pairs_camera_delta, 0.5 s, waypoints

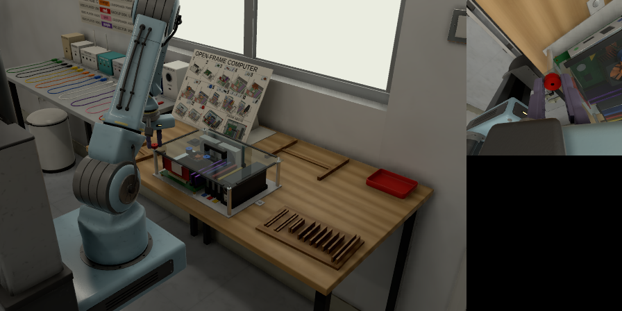R -259 -36 1421, -1 88 47, 92 -18 34, 22. Base. Camera 742, 0 -89 -46

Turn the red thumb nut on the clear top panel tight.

position x=+3 y=-5 z=+10 rotation rx=-0.9 ry=+59.4 rz=+31.1 grip=-6 | base forward=+0 left=+0 turn_left=+0.0
